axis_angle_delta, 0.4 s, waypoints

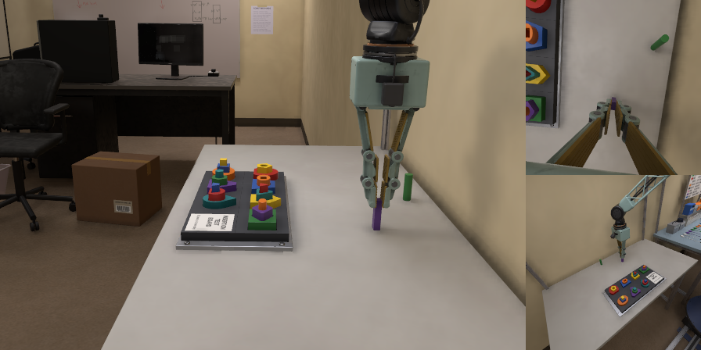R 904 66 70, 0 0 -100, 82 -57 0, 10. Base. Camera 246 -591 378, 51 81 -29, 85 -53 1

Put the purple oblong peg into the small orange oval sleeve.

position: -5.2 12.9 5.2; rotation: 0.19 0.07 0.98 1.0; gripper: 0.0
base: 0.0 0.0 0.0
